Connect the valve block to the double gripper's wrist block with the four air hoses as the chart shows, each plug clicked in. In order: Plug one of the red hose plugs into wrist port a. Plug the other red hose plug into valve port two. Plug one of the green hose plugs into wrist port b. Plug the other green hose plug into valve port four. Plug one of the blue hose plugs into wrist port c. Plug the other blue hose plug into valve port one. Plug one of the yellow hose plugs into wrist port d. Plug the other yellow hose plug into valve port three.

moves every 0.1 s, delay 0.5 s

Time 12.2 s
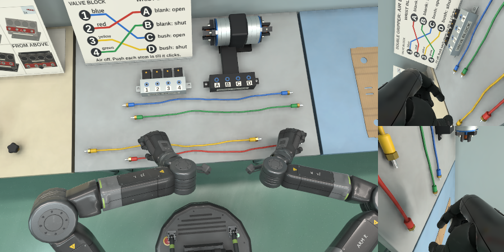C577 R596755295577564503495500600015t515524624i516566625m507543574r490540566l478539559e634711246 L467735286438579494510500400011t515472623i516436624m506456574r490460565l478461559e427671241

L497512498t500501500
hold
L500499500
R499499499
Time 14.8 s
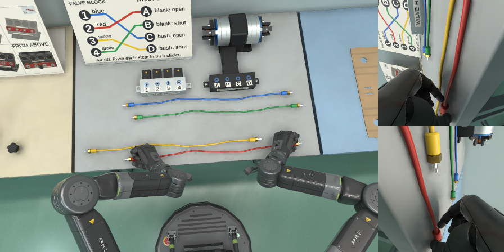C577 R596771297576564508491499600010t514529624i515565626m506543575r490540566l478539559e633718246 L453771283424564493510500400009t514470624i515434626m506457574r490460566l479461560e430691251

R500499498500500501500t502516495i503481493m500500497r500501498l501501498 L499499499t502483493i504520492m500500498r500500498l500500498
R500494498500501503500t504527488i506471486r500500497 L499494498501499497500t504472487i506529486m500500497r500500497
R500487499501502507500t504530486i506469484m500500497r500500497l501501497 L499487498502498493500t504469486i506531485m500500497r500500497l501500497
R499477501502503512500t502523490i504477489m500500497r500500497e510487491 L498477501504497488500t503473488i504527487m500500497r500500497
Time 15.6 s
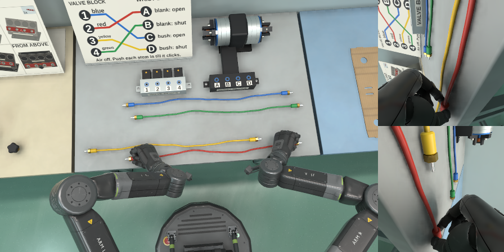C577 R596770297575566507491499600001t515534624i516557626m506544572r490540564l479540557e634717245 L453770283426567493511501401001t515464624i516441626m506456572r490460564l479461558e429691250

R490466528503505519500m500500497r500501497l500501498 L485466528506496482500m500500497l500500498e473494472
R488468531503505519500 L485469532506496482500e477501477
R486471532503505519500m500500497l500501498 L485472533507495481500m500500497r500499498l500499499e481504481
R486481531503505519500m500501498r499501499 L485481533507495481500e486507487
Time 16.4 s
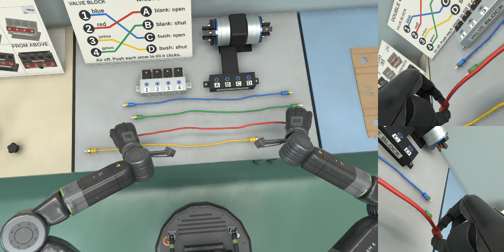C577 R589746312534594505508492599002t515534624i516558626m507544565r491541557l479541552e638708241 L447746298466594499525508403001t515465624i516440626m506456565r490460558l479460552e407682230

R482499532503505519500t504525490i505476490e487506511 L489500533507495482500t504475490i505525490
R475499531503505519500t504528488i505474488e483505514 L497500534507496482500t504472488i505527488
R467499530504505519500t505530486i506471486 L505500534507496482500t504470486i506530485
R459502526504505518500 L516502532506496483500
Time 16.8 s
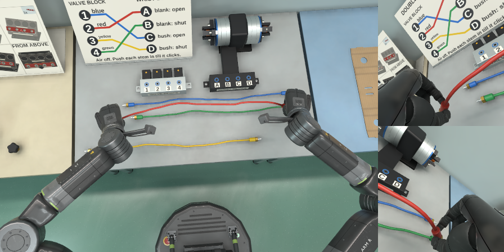C577 R582742326508599508518491598003t515534624i516558626m507545563r490542556l478542551e634709246 L442742313491599507533509406002t515465624i516440626m506455563r490458556l478459551e402686226

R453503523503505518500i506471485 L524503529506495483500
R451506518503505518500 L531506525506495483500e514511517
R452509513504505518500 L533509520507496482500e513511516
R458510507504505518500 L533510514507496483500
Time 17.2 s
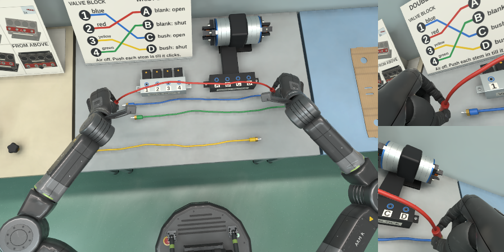C577 R572742339481598511527494596002t515534624i516558626m507545563r490543556l478542551e628711251 L439742328516597516541508409001t515464624i516441626m506455562r490458556l478458551e402691228

R467510503503505516500 L527511507506496485500
R477509500502504512500t503522491i504477490e492512502 L522508503504497488500t503473488i505527487
R486506498502502508500t503513496i503485495m500500499r500501499 L514507500503498493500t502481493i503519493r500499499
R494502498i502486495 L507503499502499497500t502486495i502514495
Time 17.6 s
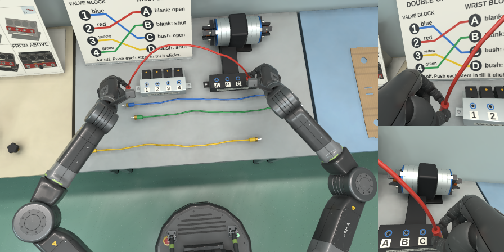C577 R551744349457589517535498594001t515535624i516558626m507545563r490543556l478542551e617716258 L450744341538589525549504413001t515464624i516441626m506455562r490458556l478458551e407696235

L503500499501500499500
hold
hold
hold
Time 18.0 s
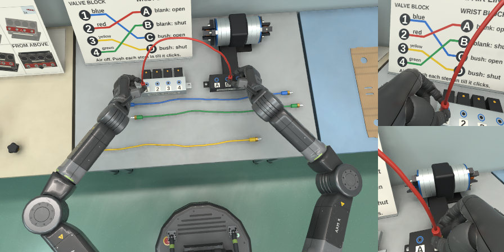C577 R538748351442578523540503591002t515535624i517558626m507545563r490543556l478542551e611723260 L461748344553578534553500415001t515464624i516441626m506455562r490457556l478458551e409701238

hold
R501499499 L500498498
hold
R501499499
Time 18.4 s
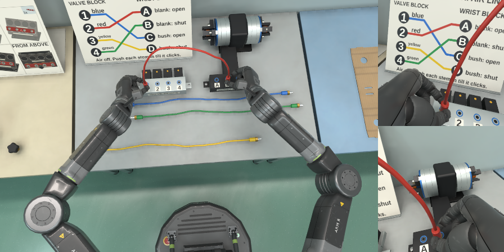C577 R537749351440577524540503591003t516534624i517558626m507545562r490544555l478542551e611724260 L462749344555576535554500416001t516464624i515440626m506455562r490457555l478458551e410703239

R501499499
hold
hold
hold
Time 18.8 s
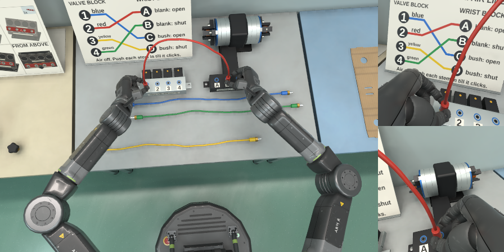C577 R537749351440577524540503592003t516534624i517558626m507545562r490544555l478542551e611724260 L462749344555576535554500416001t516464624i515440626m506455562r490457555l478458551e410703239

hold
hold
Lt501487496i503516495
R499499500 L502499500
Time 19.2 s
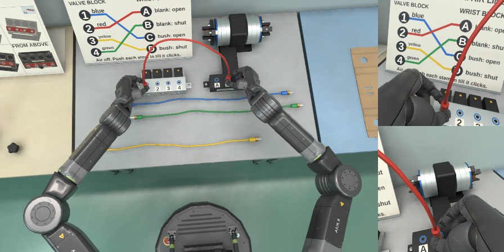C577 R537749351440577524540503592003t516534624i517558626m507545562r490544555l478542551e611724260 L462749344555576535554500416001t516464624i515440626m506455562r490457555l478458551e409703238

R496500501501500500500 L505499501
R491501503502500501500 L510500504502500500500
R486503505504500502500 L516502508504500500500t501485495i502514495
R484505506505500503500 L518504510504500501500
R484506505505500503500 L517504509503500501500
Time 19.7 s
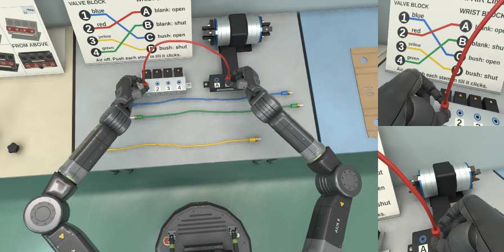C577 R537749351440577524540503592003t516534624i517558626m507545562r490544555l478542551e611724260 L462749344555576535554500416001t516464624i516440626m506455562r490457555l478458551e409703238

R489505504 L513504506
R494504502 L508504503
R498502500501500500500 L503503501501499500500
R499501499
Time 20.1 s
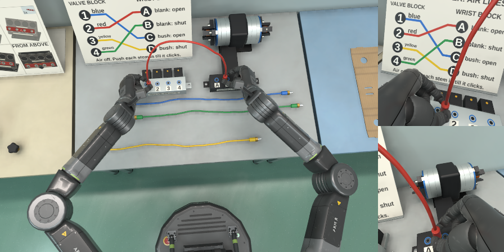C577 R534750352439575526540501592003t516534624i517558626m507545562r490544555l478542551e608726261 L466749346555575536554502416002t516465624i516441626m506455562r490457555l478458551e412704241

Rt503514495i501486495m500500501
hold
hold
hold
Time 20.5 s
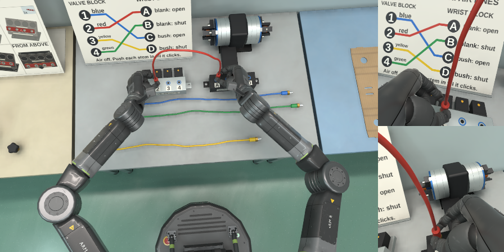C577 R529752355437572529540498592003t516534624i517558626m507545562r490544555l478542551e605728262 L471751350554575538553505416002t515465624i517441626m506455562r490457555l478458551e416706244

hold
hold
hold
hold
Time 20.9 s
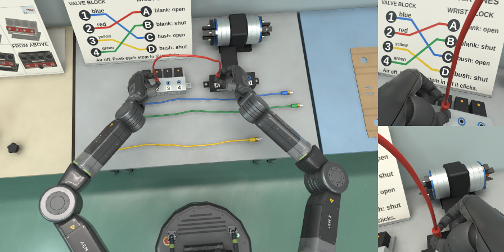C577 R528753355437572529540497592003t517534624i516558626m507545562r490544555l478542551e604729262 L471752350554575539554505416002t515465624i517441626m506455562r490457555l478458551e416707244

hold
hold
R500499498503500498500 L500499499497500500500e504494502
R500499498506500497500 L500500500495500499500e505492502
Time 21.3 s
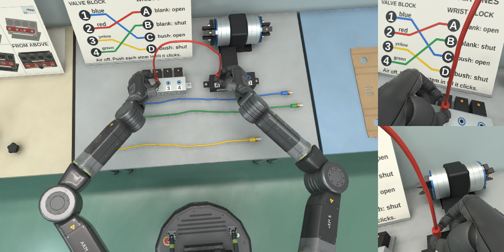C577 R528753355437572529540497592003t517534624i516558626m507545563r490544555l478542551e604729262 L471752350554575539554505416002t515465624i517441626m506455562r490457555l478458551e416707244

R500498497506500497500 L500500500
R500499497505500497500t500514495 L500502499
L500502499
L500502499
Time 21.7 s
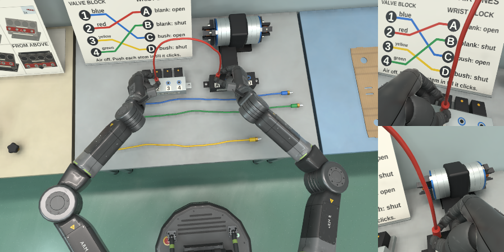C577 R528753355437572529540497592003t517534624i516558626m507545563r490544555l478542551e604729262 L471752350554575539554505416002t515465624i517441626m506455562r490457555l478458551e416707244

L500502499
L501501499
hold
hold
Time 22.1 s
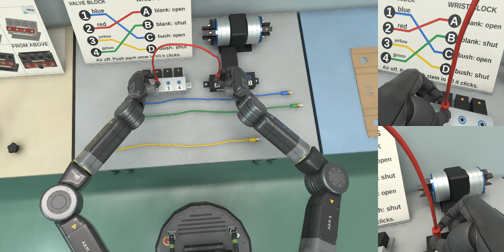C577 R528753354441572535540489591003t517534624i516558626m507545563r490544555l478542551e605730261 L471753350554576536554501416002t515465624i517441626m506455562r490457555l478458551e417705245

Lt502485495
Lt503483494i502516494
L500501499t503479492i503520492
R500500500 L500502498t503476490i503523490
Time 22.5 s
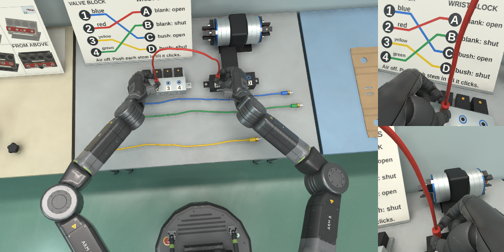C577 R528753354441572535539488591003t516534624i516558626m507545563r490544555l478542551e605730261 L471754350554576536554501416002t515465624i517441626m506455562r490457555l478458551e417706245

R500501500499500500500 L500504498t503473488i503526488
R500502500 L500506498501500500500t503471487i502529486
R500501499499500500500 L501509498502500500500t503470486i503530485
R500502499 L501511498502500500500
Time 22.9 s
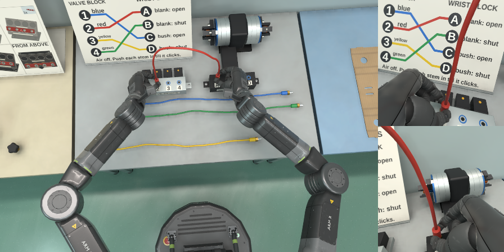C577 R528753354441572535539488591003t516534624i516558626m507545563r490544555l478542551e605730261 L471754350554576536554501416002t516465624i517441626m506455562r490457555l478458551e418706245

R501503499 L501511498502501501500
R501503499 L501513497501500501500
R500502500 L501514497500500501500
R500502500 L501515497
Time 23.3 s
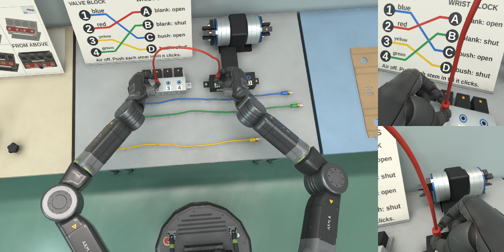C577 R528754355441573535540489591003t516534624i516558626m507545563r490544555l478542551e604730261 L471755350555575536554502416001t517464624i517441626m506455562r490457555l478458551e417707245

L501516498
Rt500517494i503483493 L502515498
Rt501520493i504480492
Rt501522491i504477490
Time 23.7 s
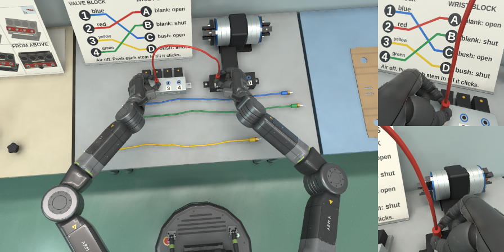C577 R528755354441573534539489591002t516534624i516558626m507545563r490544555l478542551e604731261 L471757350554574539554505416001t519463624i516441626m506455562r490457555l478458551e417709245

Rt501525489i504474488
Rt502528488i503471486
Rt502528487i503470484
Rt503528487i505470485
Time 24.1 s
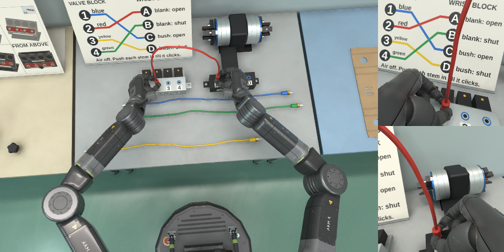C577 R528755354441573535540489591002t516534624i516558626m507545563r490544555l478542551e604731261 L471758350554574540554506416000t520463624i516441626m506455562r490457555l478458551e417711245

hold
hold
hold
hold
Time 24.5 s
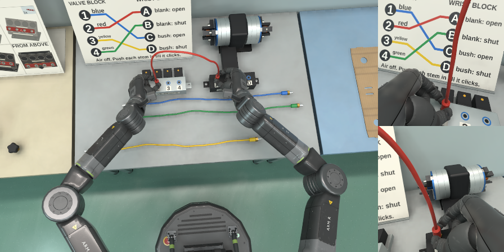C577 R528755354441573534539489591001t515535623i516558626m507545563r490544555l478542551e604731261 L471758350554574540554506416000t520463624i516441626m506455562r490457555l478458551e417711245

hold
hold
R500502501 L502508498
R500505501499501499500 L502505498
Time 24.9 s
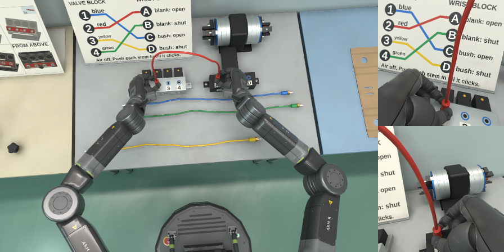C577 R528755354441573534539489591001t515535623i516558626m507545563r490544555l478542551e604731261 L471758350554574540554506416000t520463624i516441626m506455562r490457555l478458551e417711245

R500508500500501499500 L502501499
R501510499501500499500 L502498499499500500500
R501511498502500499500 L501497499e500495500
R501512498502500499500 L501496498
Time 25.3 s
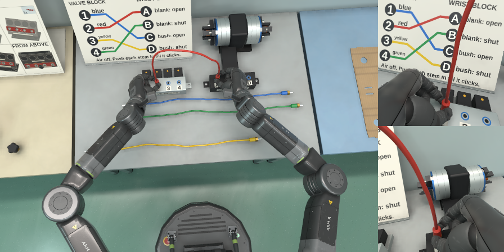C577 R528755354441573534539489591001t515535623i516558626m507545563r490544555l478542551e604731261 L471758350554574540554506416000t520463624i516441626m506455562r490457555l478458551e417711245

R501514498
R501515498501500499500e500505498 L501496499
R501516498
R500517498t500527488i505469484
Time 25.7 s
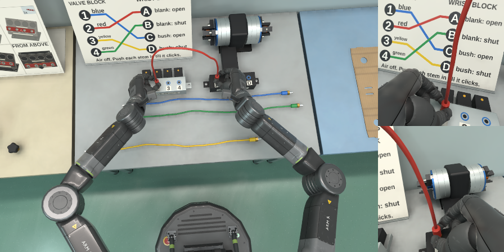C577 R528757355441573535540488591001t517536623i516558626m507545563r490544555l478542551e604732261 L471758350554574539554505416001t518464624i516441626m506455562r490457555l478458551e417710245

R500513499
hold
hold
hold
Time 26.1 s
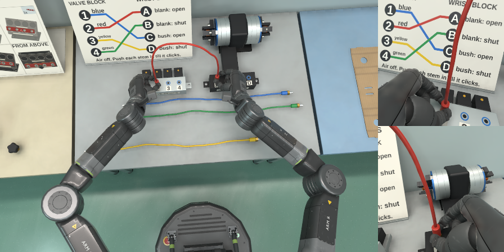C577 R528758354441571538540484590001t519536623i516559626m507545563r490544555l478542551e605733260 L471757350554575539554505416001t518464624i516441626m506455562r490457555l478458551e417709245

hold
hold
R500509499 L501498499
R500505499 L501499499
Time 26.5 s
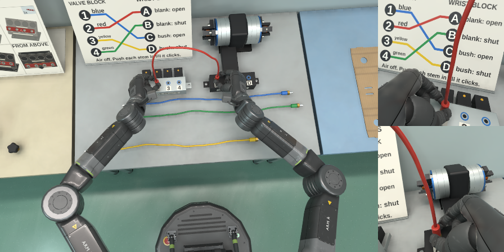C577 R528759354441571538539484590001t519536623i517559626m507545563r490544555l478542551e605734260 L471757350554575539554505416001t517464624i516441626m506455562r490457555l478458551e417709245

R499502500
R499499500
R499497499
R500496499
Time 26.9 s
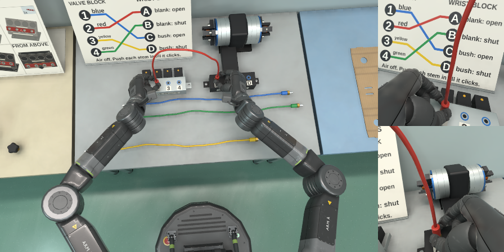C577 R528759354441571538539484590001t519536623i517559626m507545563r490544555l478542551e605734260 L471757350554575539554505416001t517464624i516441626m506455562r490457555l478458551e417709245

Lt503474488i505527487
Rt502525490i505472487 Lt502481493i503520492
R500497499t501517494i503480492m500500499 Lt502487496i502515495
Rt501518493i504479491
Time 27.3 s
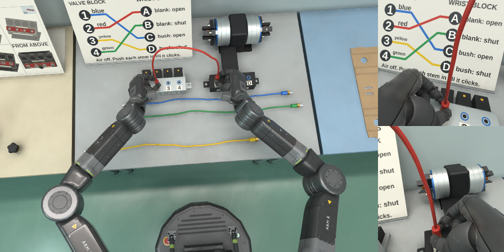C577 R528758355442572537540485591001t518535623i517558626m507545563r490544555l478542551e605733260 L471757350554574539554505416001t518464624i516441626m506455562r490457555l478458551e417709245

Rt500512496i502487495 Lt502489496i502511496
R500498499t500504499i497494498m500500501 Lt500496499i500504499
R500499499t501500500i492501500m500500501 Lt500501500i500500499
R501501499t502499500i498501500 Lt500501500i500499500
Rt502499500i499501500 Lt500502500i500499500
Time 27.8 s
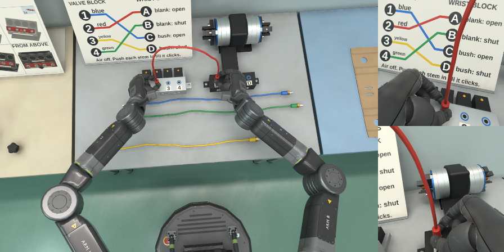C577 R528758355442573537540485591002t517535624i516558626m507545563r490544555l478542551e605733260 L471757350554574539554505416001t518464624i515440626m506455562r490457555l478458551e416709244

Rt500498500i499502499 Lt500502500i500499500
R500500499t500495500i499506499m500500502r500499501l500499501 Lt500506500i500496500m500500502r500501501l500501501
Rt499491500i499508499m500501504r500497503 Lt499508500i500492499r500503503
Rt498494500m500500505r500499505l501498505 Lt498506500i499495499m500501507r500501505l501502505
